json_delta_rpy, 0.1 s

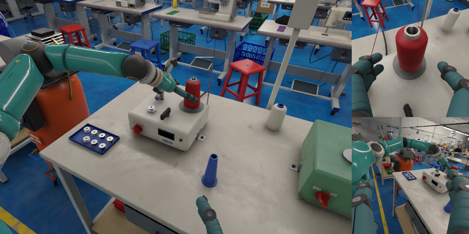R 398 -54 1125, -26 96 -7, 95 26 19, 126, tips 0 -75 146, 12 74 147, -12 74 147. L 618 473 1002, 74 26 -62, 32 -95 -1, 98, tips 0 58 145, 12 -57 146, -12 -57 147. Camera 378 -165 1419, 25 75 -62, 95 -30 2

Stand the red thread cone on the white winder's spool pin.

{"left": {"position": {"x": -14.0, "y": -4.4, "z": 12.0}, "grip": 0.79}}
